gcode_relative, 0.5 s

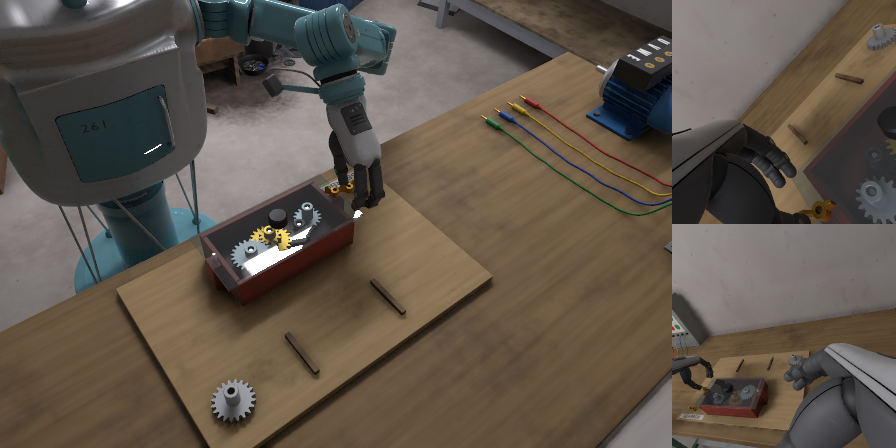R 436 -205 294, -12 82 -56, 98 0 -21, 96, tips 15 -12 123, 21 106 124, 4 106 125. L 619 222 94, 0 0 -100, -100 4 0, 36, tips 13 -20 124, 24 -71 125, 6 -71 125. Camera 1074 -132 655, -55 39 -74, 56 83 3

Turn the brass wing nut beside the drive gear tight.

T1 G91 G1 X0.0 Y-0.1 Z0.0
T2 G91 G1 X11.2 Y-3.5 Z0.0 A0.0 B0.1 C4.2 S30.1
T2 M100 (thumb) 2.5 -2.3 0.2
